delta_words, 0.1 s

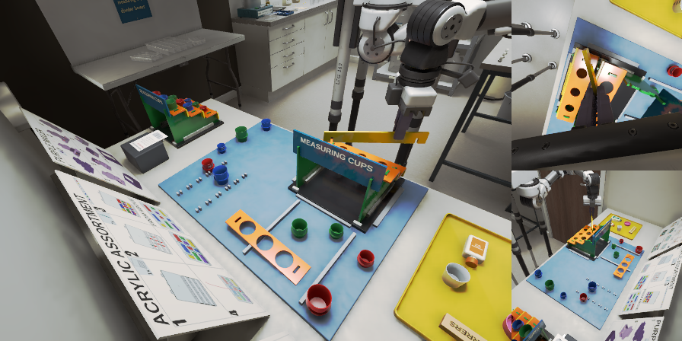R 300 347 495, 0 100 0, -17 0 -99, 4. Base. Camera 554, -6 66 75, 100 9 0

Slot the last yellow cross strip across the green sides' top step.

R left 37 down 5 near 14 cw 17 close 4 B500500500
